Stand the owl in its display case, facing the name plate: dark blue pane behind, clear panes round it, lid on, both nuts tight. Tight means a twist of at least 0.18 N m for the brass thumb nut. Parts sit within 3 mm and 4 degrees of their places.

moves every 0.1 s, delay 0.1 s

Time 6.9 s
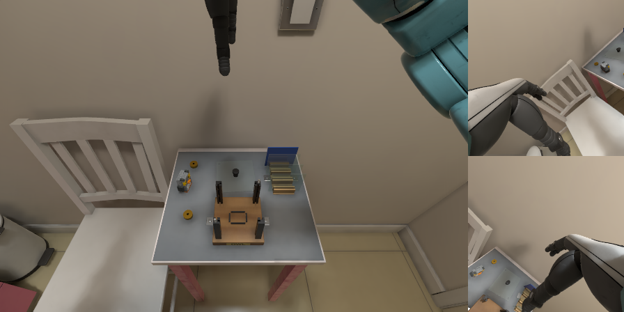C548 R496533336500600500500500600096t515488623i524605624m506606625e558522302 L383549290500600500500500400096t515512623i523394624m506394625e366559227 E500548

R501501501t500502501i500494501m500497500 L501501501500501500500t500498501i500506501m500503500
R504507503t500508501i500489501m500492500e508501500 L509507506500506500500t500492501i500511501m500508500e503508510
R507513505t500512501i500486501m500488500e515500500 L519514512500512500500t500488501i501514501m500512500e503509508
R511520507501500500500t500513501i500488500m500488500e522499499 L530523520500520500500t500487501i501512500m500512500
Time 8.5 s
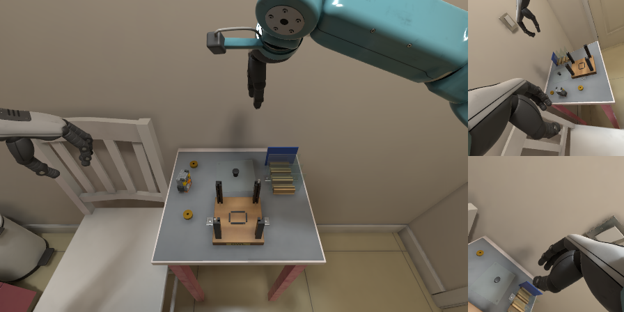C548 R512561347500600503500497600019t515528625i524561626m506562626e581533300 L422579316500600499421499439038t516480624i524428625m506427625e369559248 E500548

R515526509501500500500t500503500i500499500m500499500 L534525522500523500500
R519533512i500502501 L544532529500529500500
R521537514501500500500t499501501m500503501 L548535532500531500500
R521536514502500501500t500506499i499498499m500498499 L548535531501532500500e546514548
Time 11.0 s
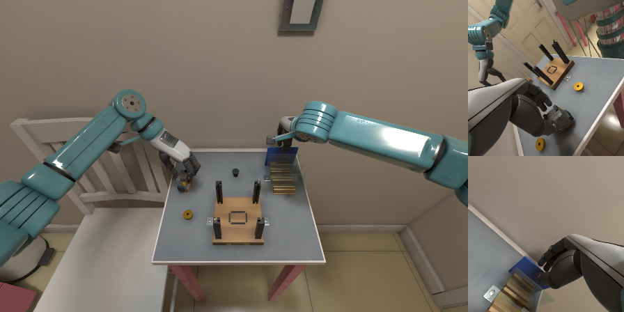C548 R537616363500600508500492600006t515536624i524557626m506557625e596561290 L462623342500600500403500525022t515472625i524435626m506435626e413578287 E500548

Rt500504500i500495500m500495500 L500506500t501490497i499502499m500503498
Rt500504500i500495500m500495500 Lt502482494i499505498m500506497
Rt500502499i500498499m500499499 Lt502480493i499509497m500509497
Rt501511496i499496498m500496497
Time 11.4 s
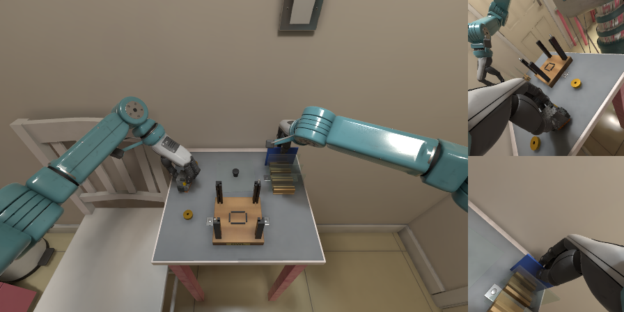C548 R537616363500600508500492600000t515538625i524553626m506553626e595562290 L462624342500600500403500525020t515470624i524434625m506435625e413579287 E500548

R500501500t502518492i498493496m499493495 Lt502481494i499510497m499511496
Rt502520492i498491496m499491495
hold
hold
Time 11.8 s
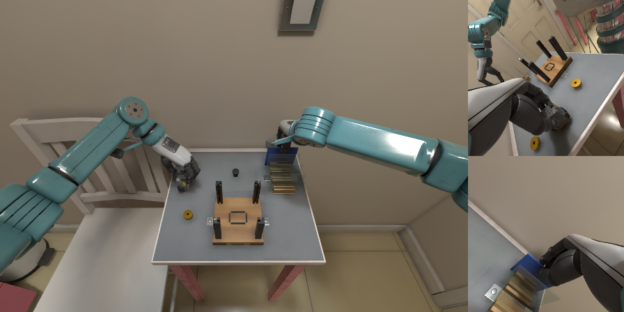C548 R537616363500600508500492600000t515540624i524553625m506553625e595562290 L462624342500600500403500525020t515470624i524435625m506435625e413579287 E500548

Ri497491496 L501489500
L503476498500502500500
L510463493501509499500
L519457487500518500500
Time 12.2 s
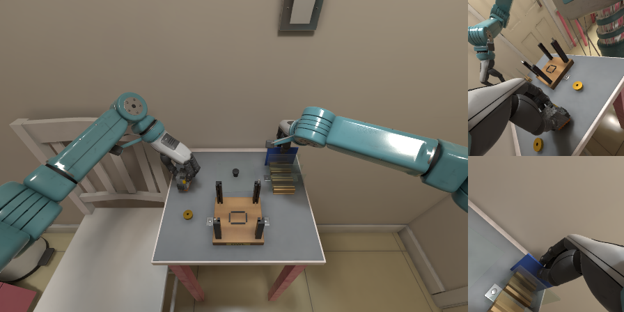C548 R536616362500600508500492600000t515540624i523553625m506553625e595562290 L463618341500600500404500527020t515470624i524435625m506435625e413576288 E500548

L529456480500528500500
L537458475500534500500e522473522
L541461472500537500500e523463524
L541461471500538501500e526455524
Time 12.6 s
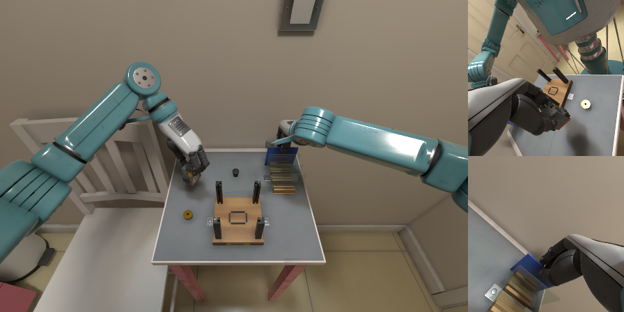C548 R536616362500600508500492600000t515540624i523553625m506553625e595562290 L475600332500600501423499564020t515470624i524435625m506435625e421565296 E500548

L540461471499538500500e533452521
L540462472499538500500e538451516
L537467474499535500500e541454511
L532474477500530500500e537462505
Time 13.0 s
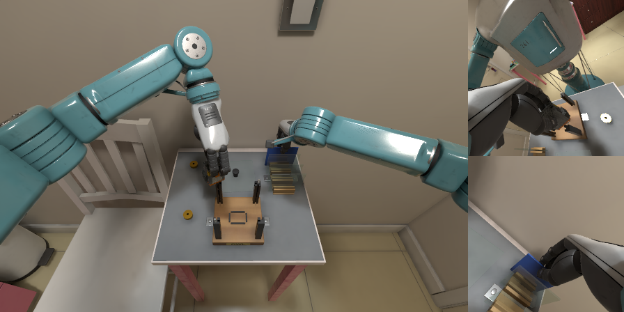C548 R536616362500600508500492600000t515540624i523553625m506553625e595562290 L494583319500600501474499597020t515470624i524435625m506435625e436545303 E500548

L525490483500523500500e530474501
L517507488500516500500e523487500
L509528494499508500500e511498499
L504543498500503500500e504511499
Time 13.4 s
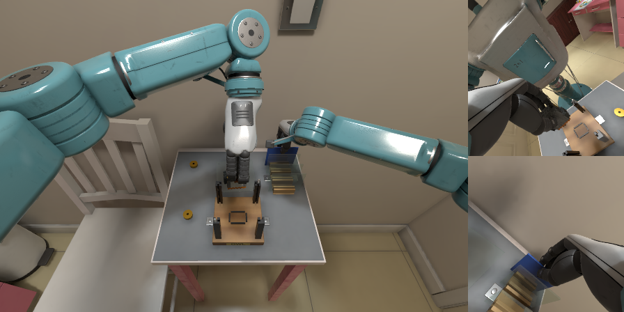C548 R536616362500600508500492600000t515540624i523553625m506553625e595562290 L502582314500600501498499600020t515470624i524435625m506435625e446538303 E500548

L501553499e502523499
L500556500500500499500e503529498
L500550500e504526497
L500539500
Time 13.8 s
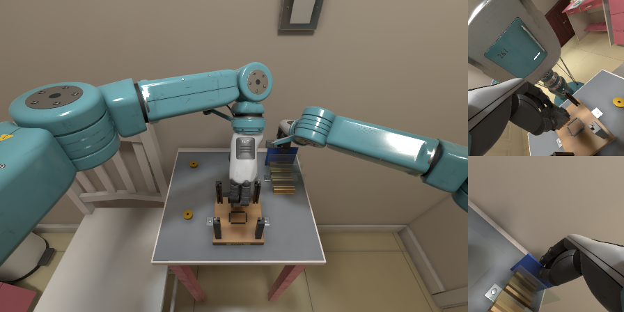C548 R537616362500600508500492600000t515540624i523553625m506553625e595562290 L502607313500600500499500600020t515470624i524435625m506435625e447549302 E500548

L500525500
L500515500
L500507500
L500503500
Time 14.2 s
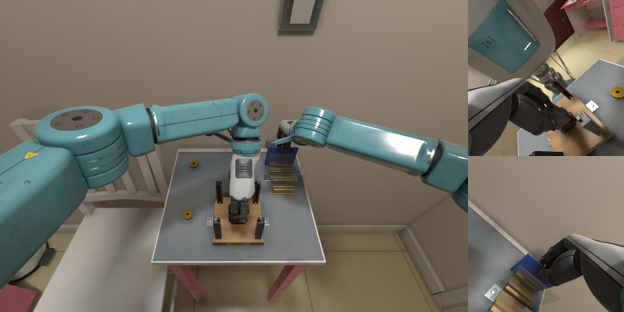C548 R536616362500600508500492600000t515540624i523553625m506553625e595562290 L502615314500600500499500600020t515470624i524435625m506435625e448553302 E500548

L500501500
hold
hold
L500500500
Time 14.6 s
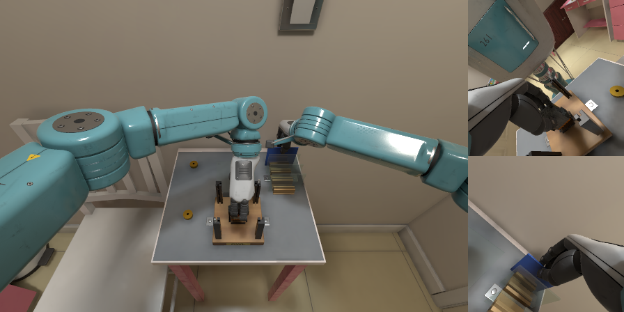C548 R536616362500600508500492600000t515540624i523553625m506553625e595562290 L502615314500600500499500600020t515470624i524435625m506435625e448553302 E500548

hold
hold
L500500500
Lt501481494m500509497
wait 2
L500501500
L499503500500501500500
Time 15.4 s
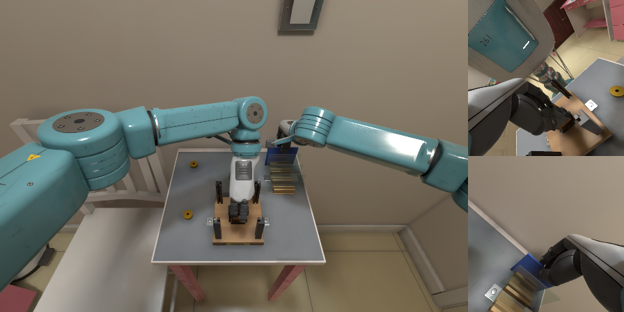C548 R536616363500600508500492600000t515540624i523553625m506553625e595562290 L502615314500600500499500600020t515470624i524435625m507435625e448553302 E500548

L499505501
L499506501500501500500
L500506500
L500506500
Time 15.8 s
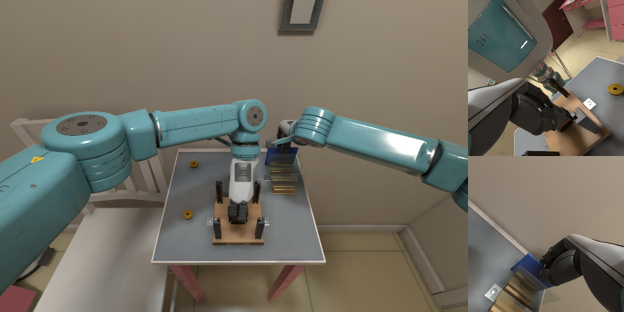C548 R536616362500600508500492600000t515540624i523553625m506553625e595562290 L502618314500600500501500600020t515470624i524435625m507435625e449555301 E500548

L500506500
L500506500
L500505500
L500500500
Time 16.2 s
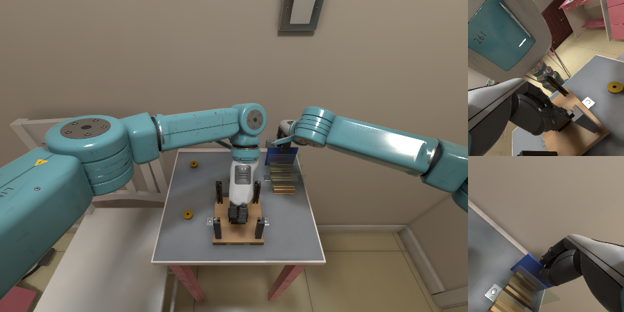C548 R537616363500600508500492600000t515540624i523553625m506553625e595562290 L502619314500600500501500600020t515470624i524435625m507435625e449556301 E500548

hold
L500500500
hold
hold
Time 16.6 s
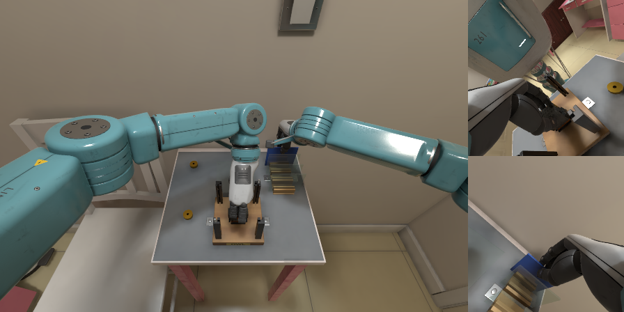C548 R536616363500600508500492600000t515540624i523553625m506553625e595562290 L502619314500600500501500600020t515470624i524435625m506435625e449556301 E500548

hold
Lt501486496i499507498m499507498
Lt500496499i500502499m500502499
Lt500501500i500499500m500499500
Lt500501500i500499500
Lt500501500i500498500m500498500
Lt500502500i500497500m500497500
Lt500505500i500495500m500495500
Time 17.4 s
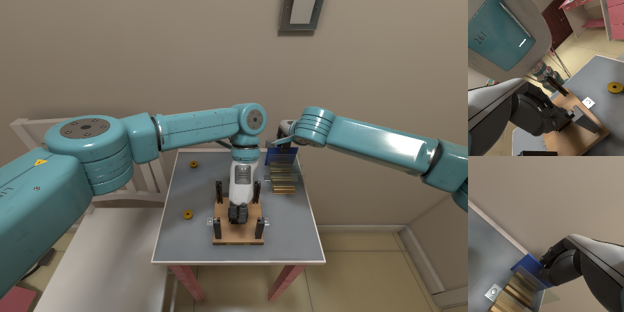C548 R536616363500600508500492600000t515540624i523553625m506553625e595562290 L502619314500600500501500600025t515473624i524432625m507432625e449556301 E500548

Lt500505500i500497500
Lm500498500
hold
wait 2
L500497500
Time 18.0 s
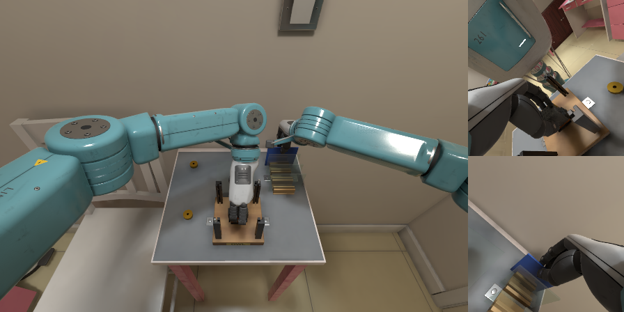C548 R536616363500600508500492600000t515540624i523553625m506553625e595562290 L502619314500600500501500600033t515477624i524429625m507429625e449556301 E500548

L500487500
R500497500 L500473500
R500486500 L500459500
R500473500 L499452501500499500500t500501500i500499500e494475505
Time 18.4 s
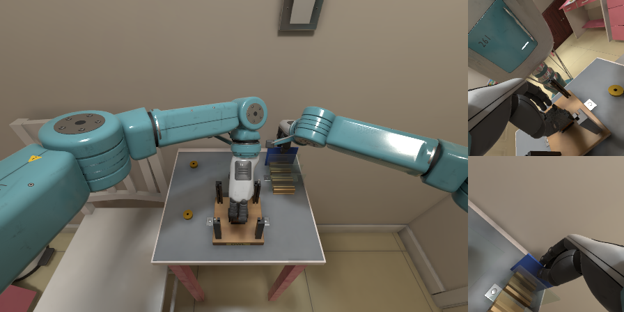C548 R536615362500600508500492600000t515540624i523553625m506553625e596561290 L502611314500600500501500600033t515477624i524429625m507429625e447551302 E500548

R500457500 L496458505500494500500e491477504
R499446499 L493471510500487500500e486484503
R495446495 L487489518499478500500
R489454488500500501500 L482503525499469500500
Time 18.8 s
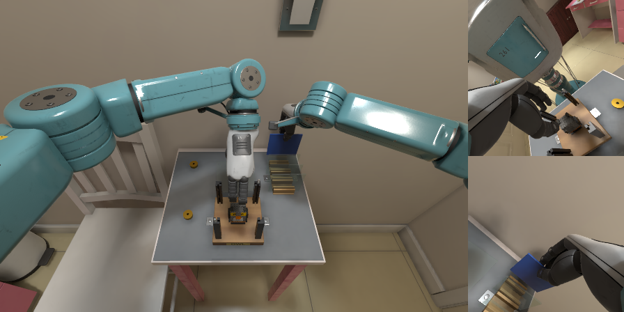C548 R536594362500600508500492600000t515540624i523553625m506553625e597552292 L499596318500600501483499598034t515478624i524428625m507429625e441544304 E500548

R477468476500500502500 L477513531500461500500
R467480465500500502500e491492507 L475517533500457500500e461508496
R460487458500500502500e485495509 L474518535500456500500
R457490454500500503500e479499511 L474518535500456500500
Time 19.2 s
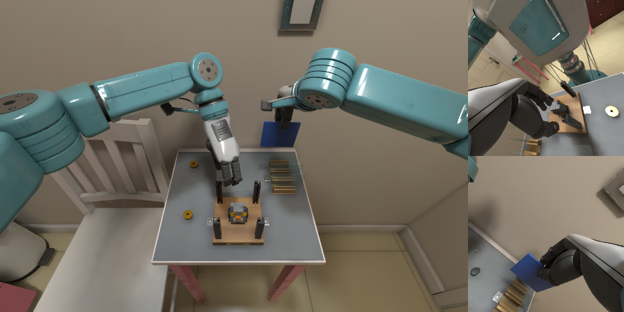C548 R526584351497600509501491600000t515540624i523553625m506553625e594548295 L490601330500600500436500577035t515478624i524428625m507429625e426548302 E500548

R457492453500500503500e474501512 L474519535501455500500
R460494456500500503500e471500512 L474519535501455500500
R466502464500500502500e473504509 L474518535501455499500
R475509473500500502500 L474518535500456499500
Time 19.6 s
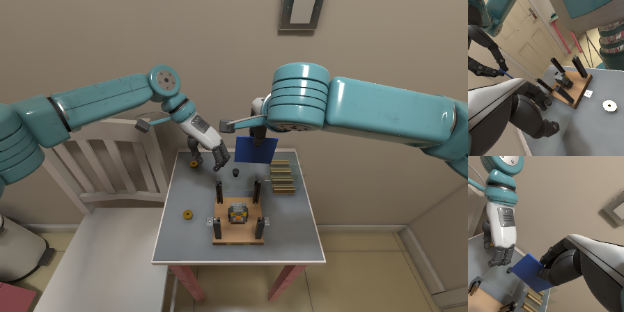C548 R507582330493599510501490600000t515540624i523553625m506553625e583549299 L478610346500600500401500514035t515478624i524428625m507429625e412551298 E500548

R487512485 L475518535500456500500
R495512494 L476519534501458500500
R499508500 L480520529501464500500
L484520522501472500500e497499499
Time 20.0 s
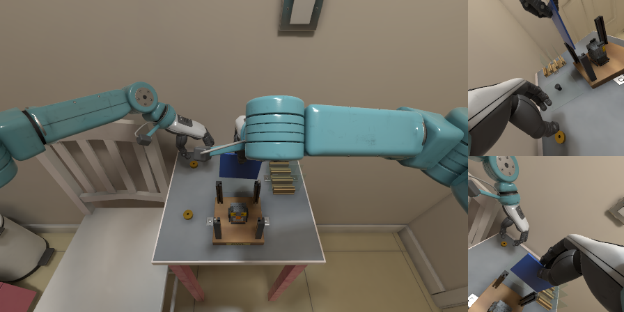C548 R503586326492599510501490600000t515540624i523553625m506553625e579553300 L469617359500600500408500461035t515478624i524428625m507429625e406552295 E500548

R501501500 L491517512501483500500
R501501500 L497512505501493501500
L500509501
L500504501500500500500
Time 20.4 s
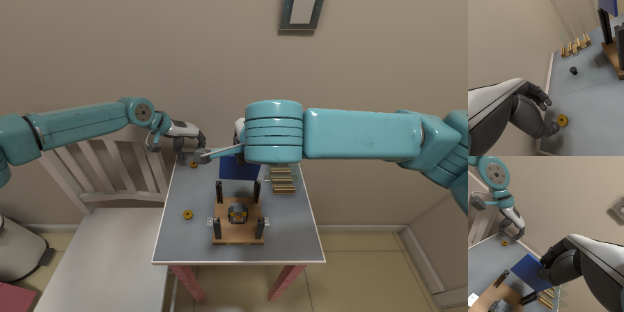C548 R503587326492599510501490600000t515540624i523553625m506553625e579553300 L465623364500600500418500442035t515478624i524428625m507429625e407553295 E500548

L500501500
hold
hold
hold
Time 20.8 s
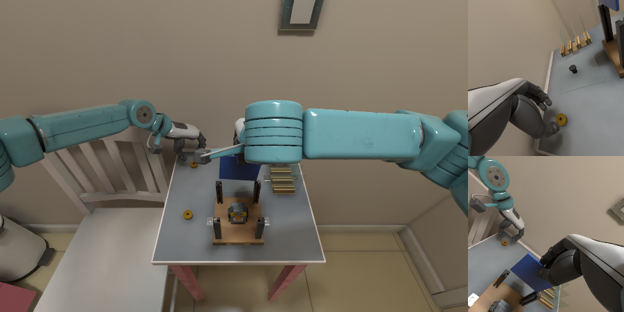C548 R503587326492599510501490600000t515540624i523553625m506553625e579553300 L465624364500600500418500442035t515478624i524428625m507429625e407553295 E500548

R500502500499499500500
R500504500497498500500
R500505500
R500504499498499500500
R501504499
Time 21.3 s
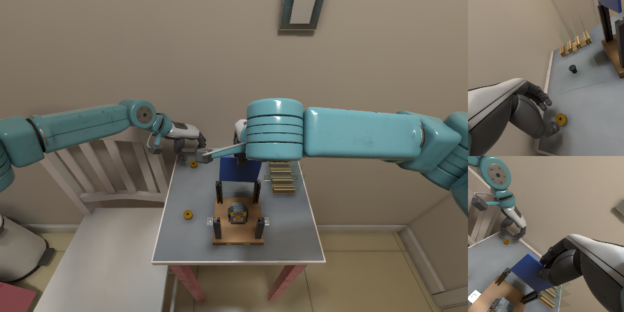C548 R503588326492599506499494600000t515540624i523553625m506553625e580554299 L465624363500600500418500442035t515478624i524428625m507429625e407553295 E500548

R502503500
R502504500
R501505500
R500505500500500499500
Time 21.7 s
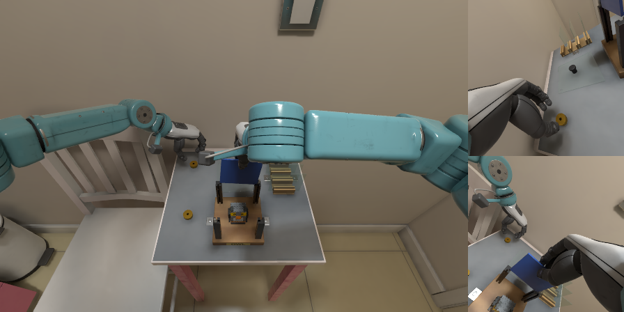C548 R504590326491599506499494600000t515540624i523553625m506553625e581555299 L465624364500600500418500442035t515478624i524428625m507429625e407553295 E500548

R497504500500500497500
R495503500500500496500
R496502500500500496500
hold
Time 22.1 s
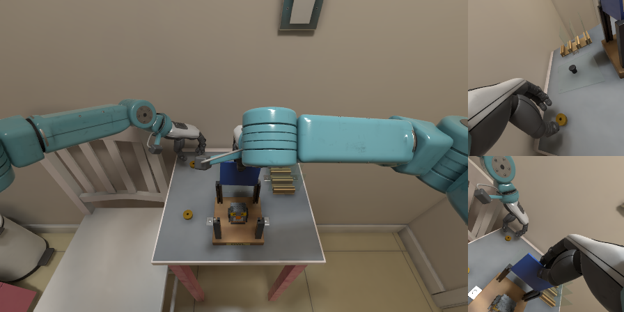C548 R503592326496600506499494600000t515540624i523553625m506553625e578554300 L465624363500600500418500442035t515478624i524428625m507429625e407553295 E500548

hold
R498512500500500498500
R496525500500500497500e493508499
R497537500e495514497
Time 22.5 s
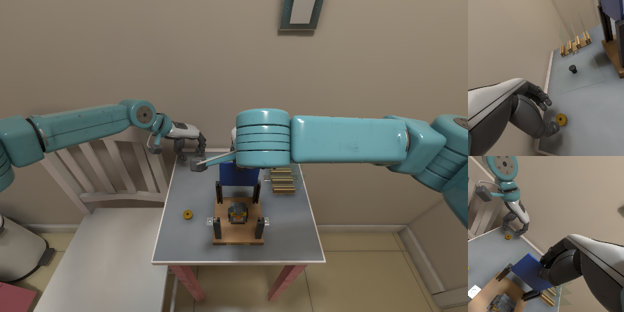C548 R502597326499600506499494600000t515540624i523553625m506553625e576556300 L465624364500600500418500442035t515478624i524428625m507429625e407553295 E500548

R499540500500500499500t501514495i499493498m500493497
R501535500t500505498i500498499m500498499
R500525500t500499500i500501500m500501500
R500514500t500499500 L500500500
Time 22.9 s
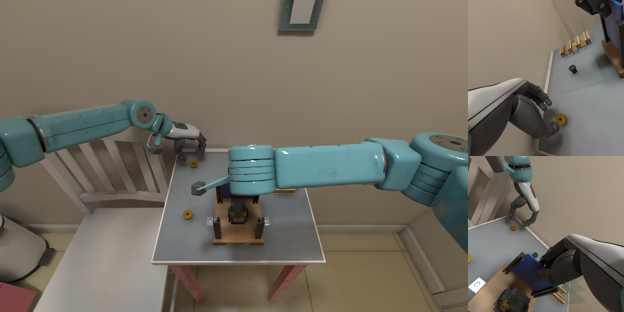C548 R502610326500600506499494600000t515539624i524553625m506553625e576563298 L465624364500600500418500442035t515478624i524428625m507429625e407553295 E500548

Rt500499500i499502500m500502500
Rt500498500i500502500m500502500
Rt500496500i500504500m500504500
Ri500504500m500504500
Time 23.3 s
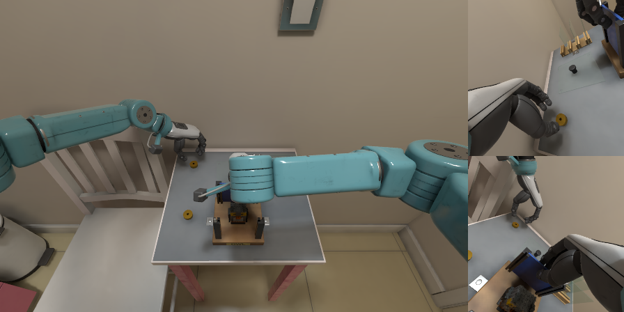C548 R502612326500600506499494600005t515536624i523556625m506556625e576564297 L465624364500600500418500442035t515478624i524428625m507429625e407553295 E500548

R500499500i500504500m500504500
R501490500t500498500
R504479501
R515473505501500500500e514483502
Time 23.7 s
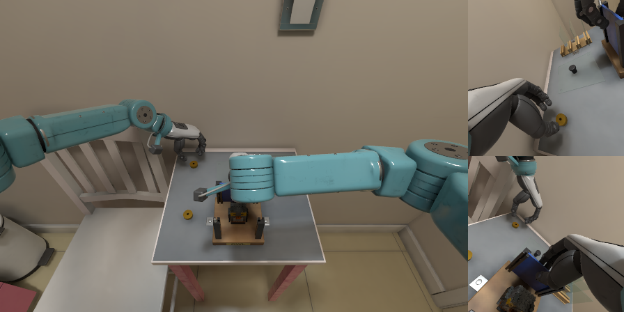C548 R502609326500600506499494600011t515534624i523560625m506560625e576562298 L465624364500600500418500442035t515478624i524428625m507429625e407553295 E500548

R528474510e527481498
R543482515500501500500e541484490
R554490518500501500500e550488482
R557496518501501500500e550491477
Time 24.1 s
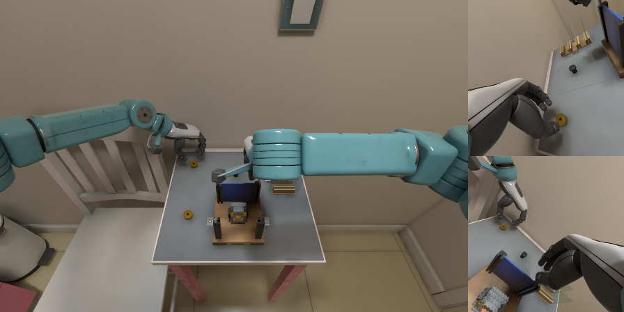C548 R516601331500600507499493600012t515533624i523560625m506560625e592555294 L465624364500600500418500442035t515478624i524428625m507429625e407553295 E500548

R552501517501501500500e544494475
R539511513
R525522508
R512523504
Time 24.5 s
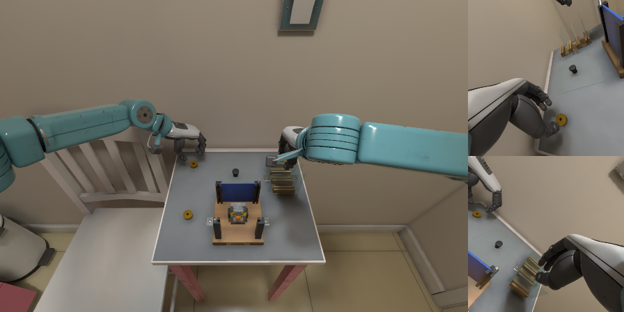C548 R535603337500600508500492600012t515533624i523560625m506560625e606555286 L465624364500600500418500442035t515478624i524428625m507429625e407553295 E500548

R504517502
R501510500
hold
R500502500
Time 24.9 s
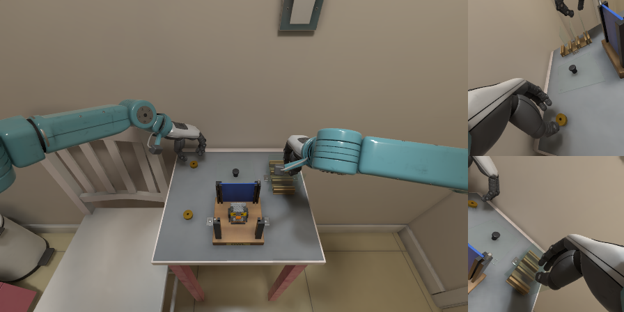C548 R537609338500600508500492600012t515533624i523560625m506560625e606558284 L465624364500600500418500442035t515478624i524428625m507429625e407553295 E500548

hold
hold
hold
R499507498
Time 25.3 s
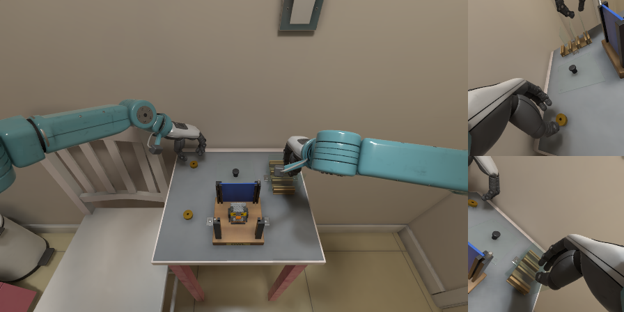C548 R537610338500600508500492600012t515533624i523560625m506560625e606558284 L465624364500600500418500442035t515478624i524428625m507429625e407553295 E500548

R499514496501499500500t500501500i500498500m500498500
R499517496t500504500i500496500m500496500
R500514499i500496500m500496500
R500509500i500495500m500495500
